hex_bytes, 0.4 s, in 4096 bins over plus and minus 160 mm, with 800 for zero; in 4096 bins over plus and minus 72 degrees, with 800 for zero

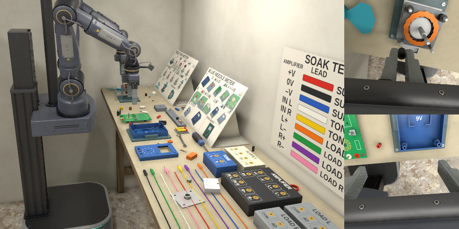R -168 478 1553, 0 100 0, 29 0 -96, 110. L -284 489 2089, -1 100 0, 42 1 -91, 12. Base. Camera 646, 1 34 94, 100 -3 0

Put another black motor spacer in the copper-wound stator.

8008008008008008000007FC7FE81D800800800FF7800800800
